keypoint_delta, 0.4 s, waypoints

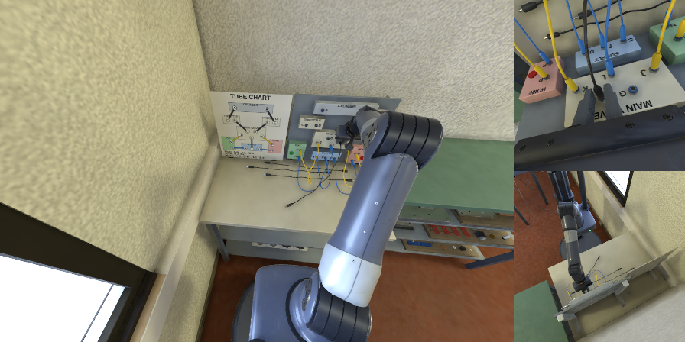R 404 525 655, 5 86 50, -100 0 9, 17. Camera 1486, 0 75 66, 100 0 0

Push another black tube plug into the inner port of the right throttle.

R500497497507500499493500500
